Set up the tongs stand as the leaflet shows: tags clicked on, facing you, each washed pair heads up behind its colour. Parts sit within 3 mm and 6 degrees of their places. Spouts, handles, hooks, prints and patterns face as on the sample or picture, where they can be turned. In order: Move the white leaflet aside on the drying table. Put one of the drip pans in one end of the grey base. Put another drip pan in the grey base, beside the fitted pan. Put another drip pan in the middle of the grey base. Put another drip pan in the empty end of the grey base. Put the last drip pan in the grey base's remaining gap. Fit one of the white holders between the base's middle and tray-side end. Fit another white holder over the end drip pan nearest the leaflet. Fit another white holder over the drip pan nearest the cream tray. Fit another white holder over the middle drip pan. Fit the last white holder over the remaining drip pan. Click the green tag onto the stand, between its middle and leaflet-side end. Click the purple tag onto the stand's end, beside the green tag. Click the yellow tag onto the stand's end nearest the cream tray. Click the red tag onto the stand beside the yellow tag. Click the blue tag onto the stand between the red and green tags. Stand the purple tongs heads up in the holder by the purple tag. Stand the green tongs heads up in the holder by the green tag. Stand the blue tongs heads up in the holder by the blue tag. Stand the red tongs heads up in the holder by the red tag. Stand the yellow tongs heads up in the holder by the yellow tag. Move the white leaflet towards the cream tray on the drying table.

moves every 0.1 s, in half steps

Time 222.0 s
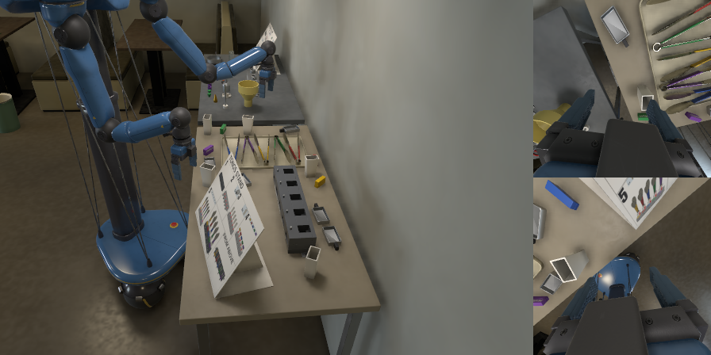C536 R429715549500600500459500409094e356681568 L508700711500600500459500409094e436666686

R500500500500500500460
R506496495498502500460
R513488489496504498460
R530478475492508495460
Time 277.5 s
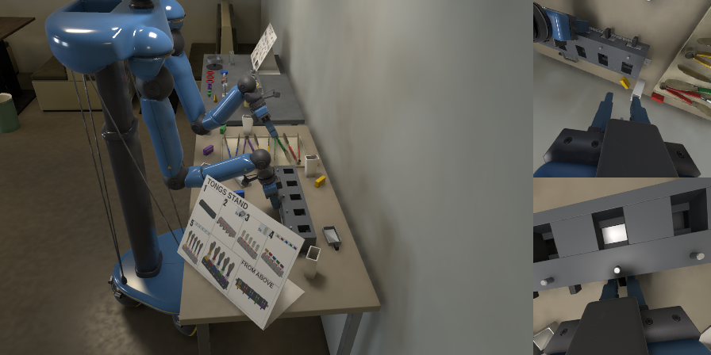C536 R519743535530595503510500400027e424706530 L516693589551583478495529596033e435702625

hold
R500500500
R500494500500500500500
R498486500
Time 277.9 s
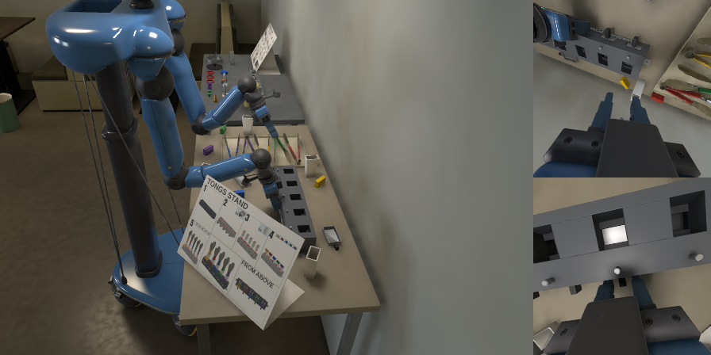C536 R519742535530595503510500400033e424706530 L516694589551583478495529596033e435702625

R496470500500502500500
R492450497500504500500
R493446491502514500500
R494456483506526501500
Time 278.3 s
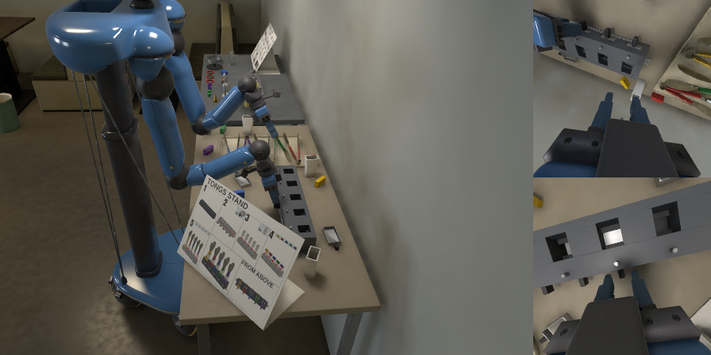C536 R518732533530595502502502400033e426706530 L516694589551583478495529596033e435702625

R499468476506532501500
R507474473506534501500
R518478468504536502500
R526480465504536502500
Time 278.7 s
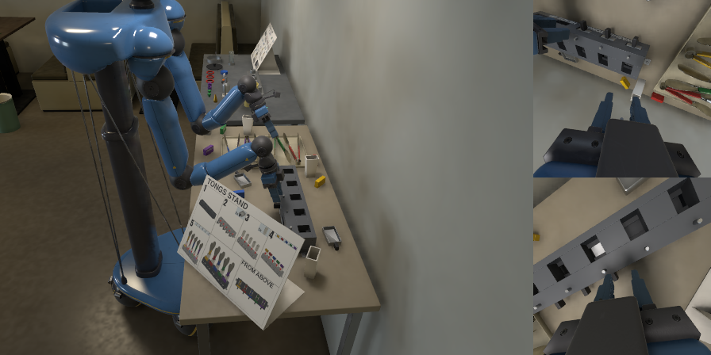C536 R520726527529596498475506403033e430706529 L516694589551583478495529596033e435702625

R532480461502534502500
R541480456500534504500
R547482455502536504500
R552484451502536504500
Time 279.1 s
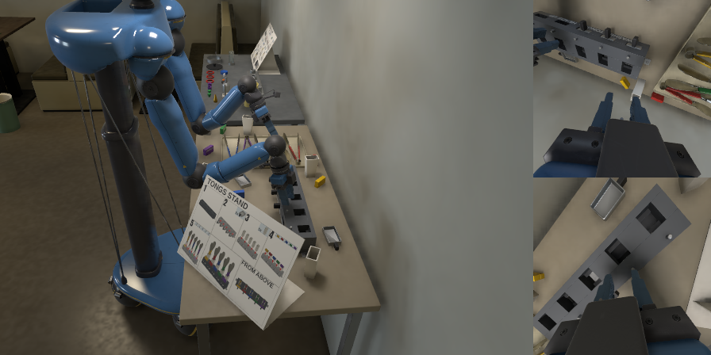C536 R530722517525597492450506414033e443703527 L516694589551583478495529596033e435702625

R556484450500534504500
R560486450498534504500
R564488449498536504500
R566490449500536504500
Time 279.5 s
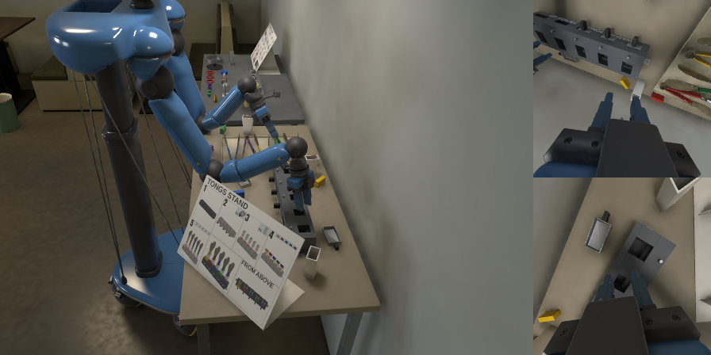C536 R543719505518597485428503431033e459697524 L516694589551583478495529596033e435702625

R564494449500534502500
R564496451498534502500
R564498451498534502500
R561500452500534502500
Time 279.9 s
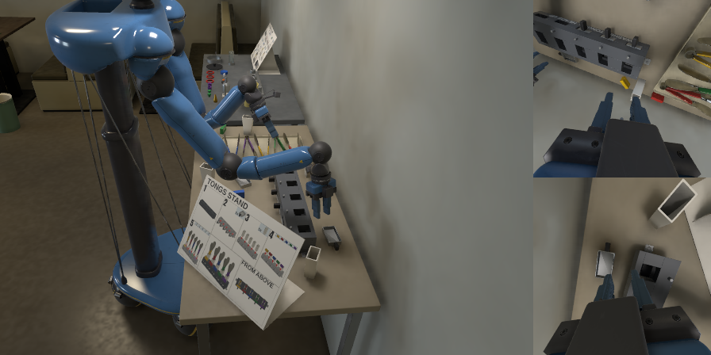C536 R558719494511598481412501452033e474686519 L516694589551583478495529596033e435702625

R559504456500534502500
R557506460500534500500
R548506465500530500500
R537506472500524500500
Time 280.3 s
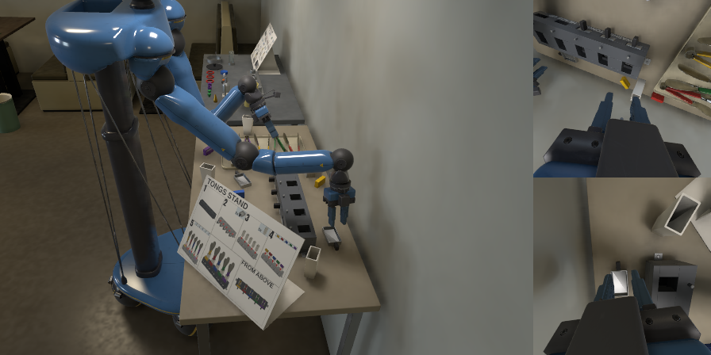C536 R569720485504598479403499475033e487672515 L516694589551583478495529596033e435702625

R524506480500516500500
R513504489500510498500
R507502495500506498500
R502500498
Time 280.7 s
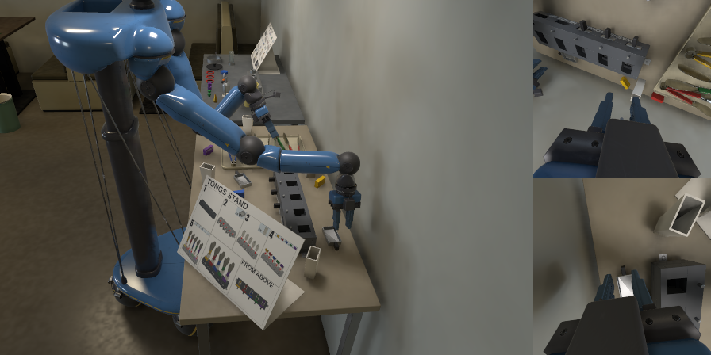C536 R572721483503598479402500483033e492665513 L516694589551583478495529596033e435702625

hold
hold
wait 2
R502500500
hold
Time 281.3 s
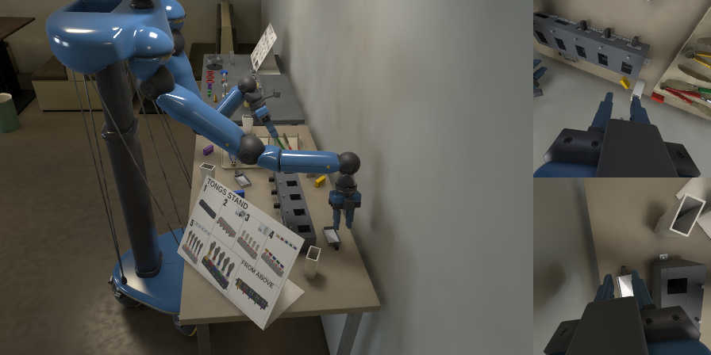C536 R572722483503598479402500482033e492665513 L516694589551583478495529596033e435702625

hold
hold
R500504500 L500502500
R500516500e500516500 L500514500e502516498
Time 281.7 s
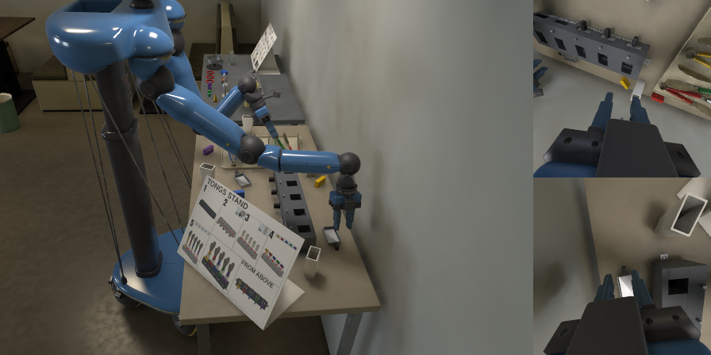C536 R573722483503598479402500482033e492665513 L516694589551583478495529596033e435702625

R500530500e500536500 L500532500e502534498
R500544500e500546500 L500546500e498544500
R500552500e500544500 L500552500e494544501
R500550500e500542500 L500550500e494542501
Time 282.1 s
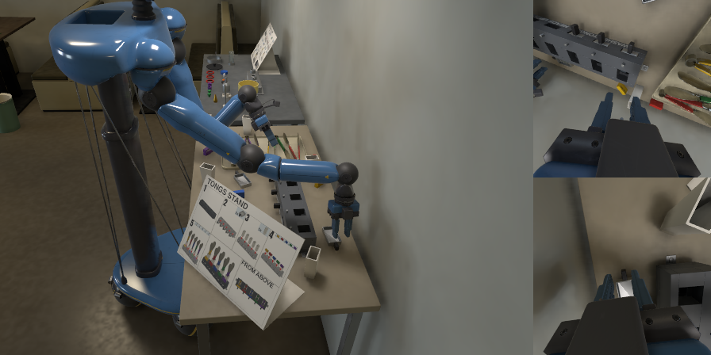C536 R573733483503598479402500482033e492673513 L516705589551583478495529596033e434711625

R498542500e500540500 L498542500e498540500
R498536500e500540500 L498536500e502540498
R500532500e500540500 L498532500e504538496
R500522500e500536500 L500522500e509534495
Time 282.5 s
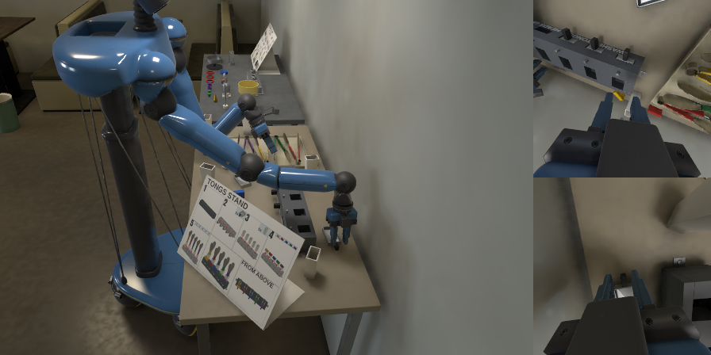C536 R572741483503598479402500482033e492682513 L516713589551583478495529596033e434720625

hold
R500500500 L500500500
hold
hold
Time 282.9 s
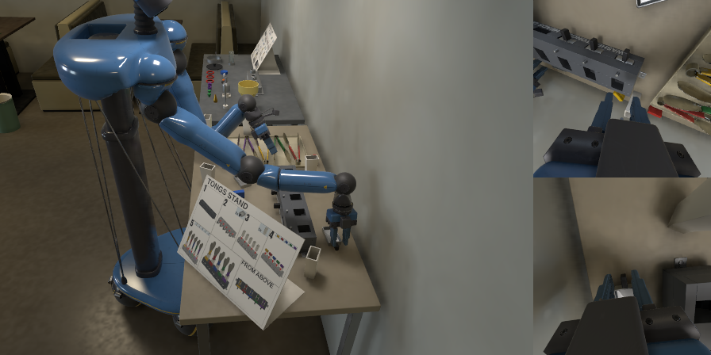C536 R572741483503598479402500482033e492685513 L516713589551583478495529596033e435722625

hold
R500492500
R498484500
R498492500
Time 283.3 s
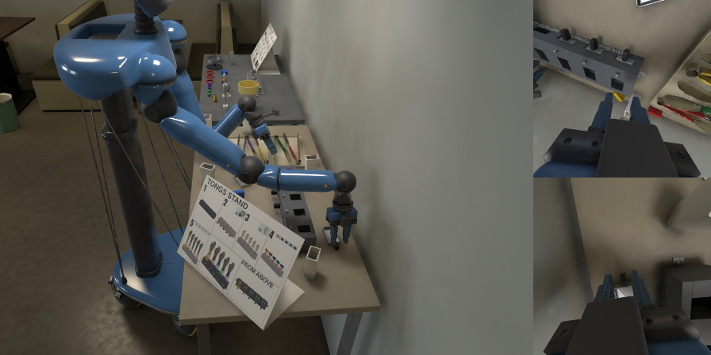C536 R572739483503598479402500482033e492685513 L516713589551583478495529596033e435722625

R498504500
R500506500
R500506500
R500504500
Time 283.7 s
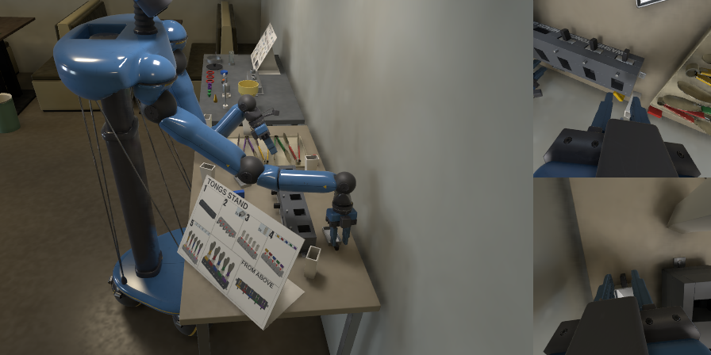C536 R572741483503598479402500482033e492685513 L516713589551583478495529596033e435722625

hold
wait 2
R500504500498502498500
R500512498
R500522498
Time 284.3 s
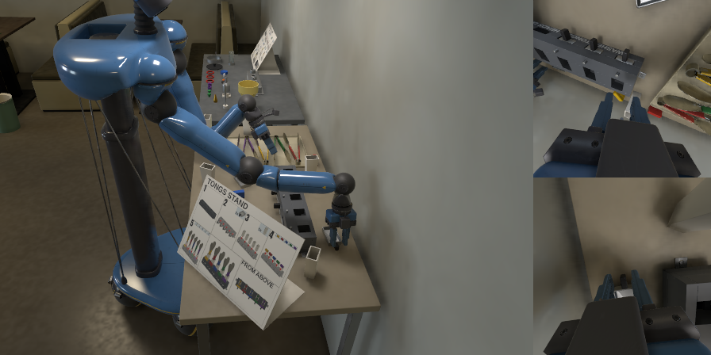C536 R572742483504597478401500483033e492686513 L516713589551583478495529596033e435722625

R500526498
R500524498
R500520500
R500514500
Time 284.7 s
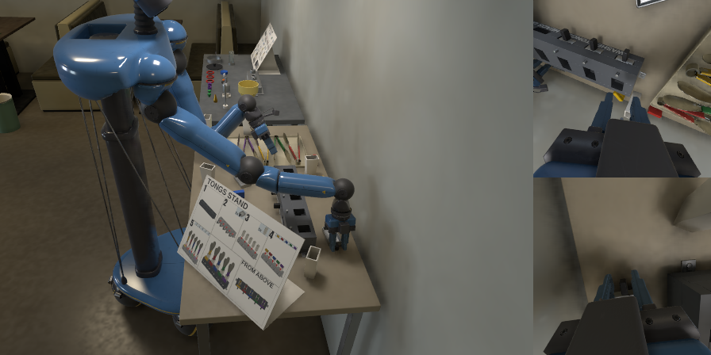C536 R572748483504597478401500483033e492685513 L516713589551583478495529596033e435722625

R500508500
hold
hold
hold
R498500500500500500467
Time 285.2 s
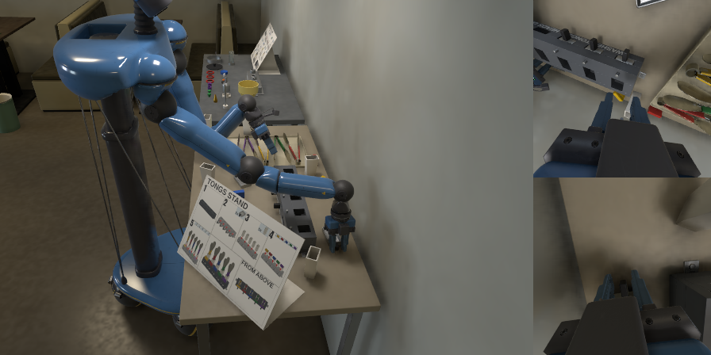C536 R572749482504597478401500483033e492685513 L516713589551583478495529596033e435722625

hold
hold
hold
hold
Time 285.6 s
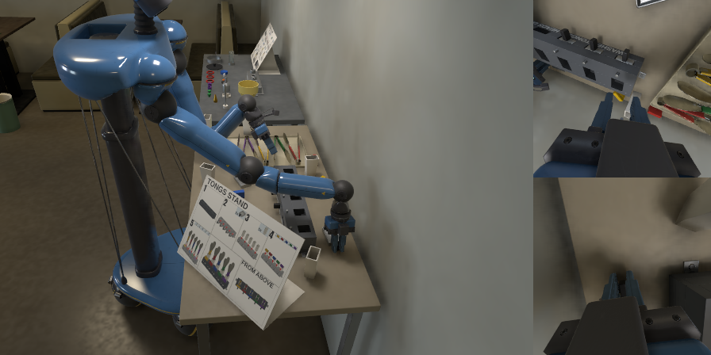C536 R572749482504597478401500483012e492685513 L516713589551583478495529596033e435722625

hold
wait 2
R500496500
R500488502
R500480502
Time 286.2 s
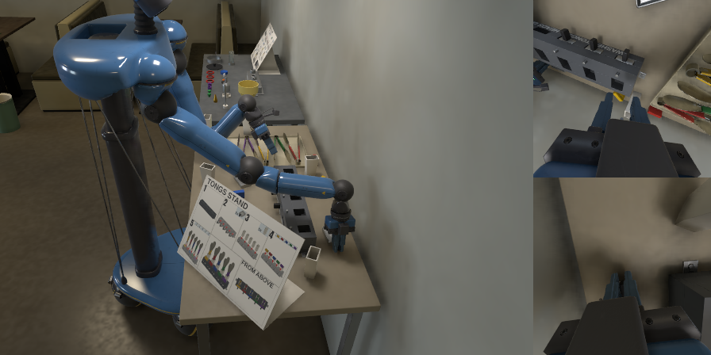C536 R572748483504597478401500483011e492685513 L516713589551583478495529596033e435722625

R500472500
R500472500
R500480500
R498488500
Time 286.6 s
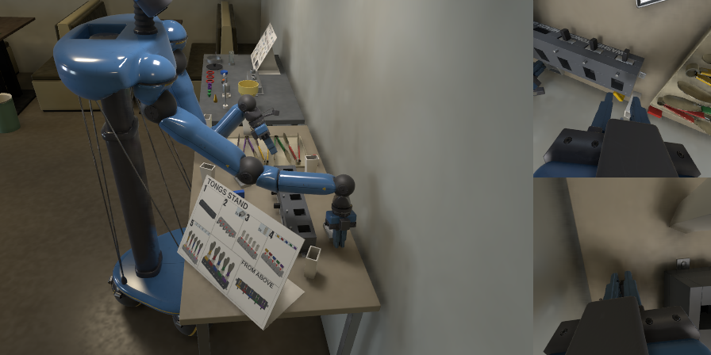C536 R572743483504597478401500483011e492685513 L516713589551583478495529596033e435722625

hold
hold
R500500500
hold
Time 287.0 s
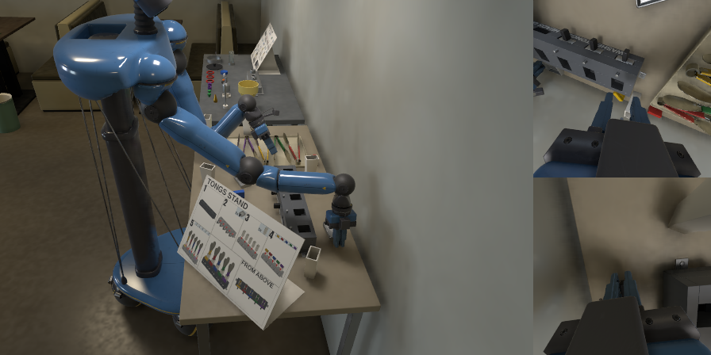C536 R572742482504597478401500483011e492685513 L516713589551583478495529596033e435722625

hold
R500496500 L500498500
R500490500e500490500 L500490500e500492500
R500480500e500480500 L498480502e500480500
R498470502e500470500 L498472502e498470500
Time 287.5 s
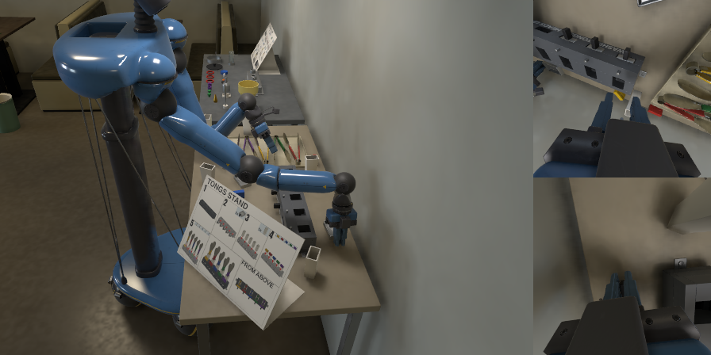C536 R573740482504597478401500483011e492683513 L516711589551583478495529596033e435720625

R498462502e500464500 L498464500e498462500
R500454500e500458500 L500456500e502458498
R500448500e500458500 L500448500e508456497
R500450500e500460500 L500450500e506458497
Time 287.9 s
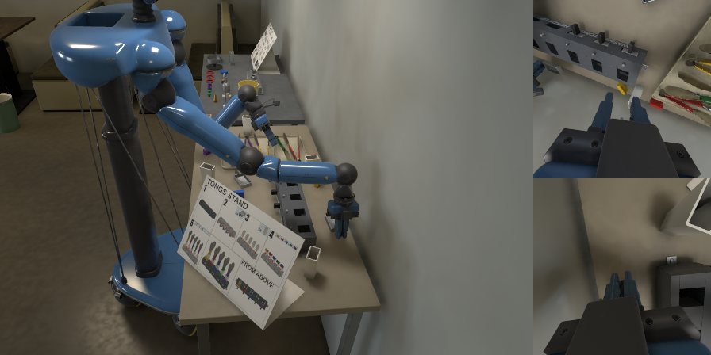C536 R572730483504597478401501483011e492675513 L516701589551583478495529596033e436711624

R498456500e500460500 L498458500e502460498
R498460500e500460500 L498462500e500460500
R498458500e500460500 L500460500e500460500
R500460500e500460500 L500460500e500460500
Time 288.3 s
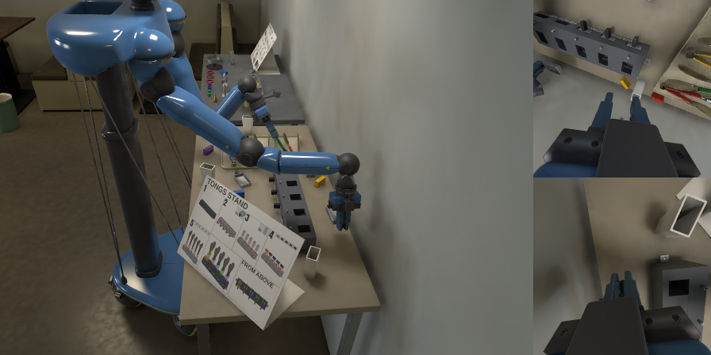C536 R572721482504597478401500483011e492666513 L516692589551583478495529596033e436702624

R500460500e500460500 L500460500e500460500
R500460502e500460500 L498462500e498460500
R500458502e500460500 L498460500e500460500
R498460500e500460500 L500460502e500460500
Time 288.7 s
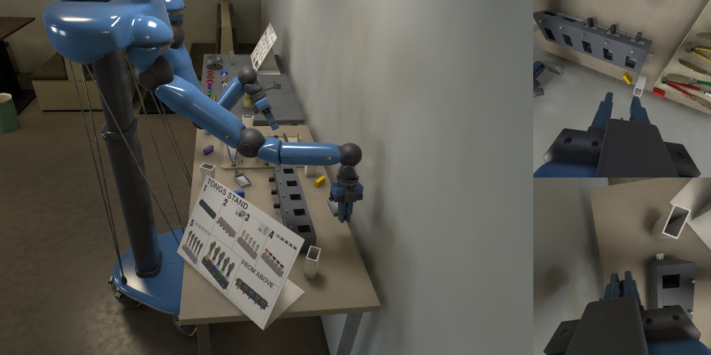C536 R572712483504597478401500483011e492657513 L516683589551583478495529596033e436693624

R498458500e500460500 L500458502e500460500
R500460500e500460500 L498460500e498460500
R500460500e500458500 L498460500e500460500
R500458500e500460500 L500460500e500460500
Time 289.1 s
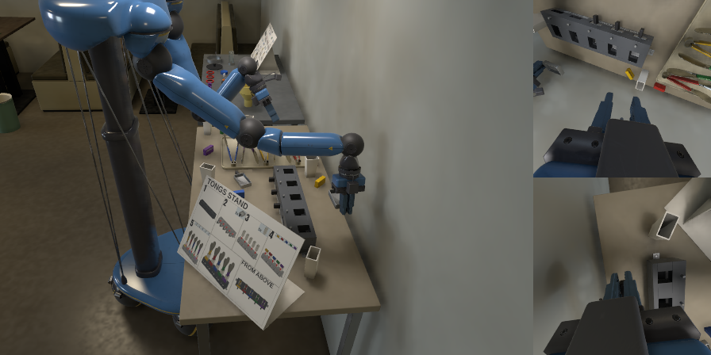C536 R572703482504597478401500483011e492648513 L516674589551583478495529596033e436684624

R500458500e500460500 L500460500e500460500
R500460502e500460500 L500460500e500460500
R498460502e500460500 L500460500e500460500
R498458500e500460500 L498460500e500460500
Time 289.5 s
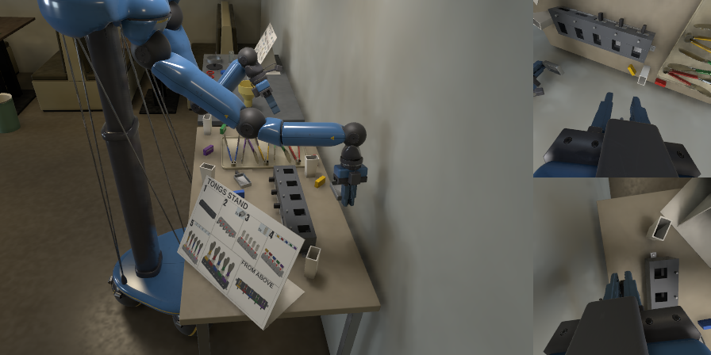C536 R572694483504597478401500483011e492639513 L516665589551583478495529596033e436675624

R500458500e500460500 L498460500e500460500
R500460500e500460500 L498460500e500460500
R498462500e500460500 L500462500e498460500
R498466500e500458500 L500468502e494462503
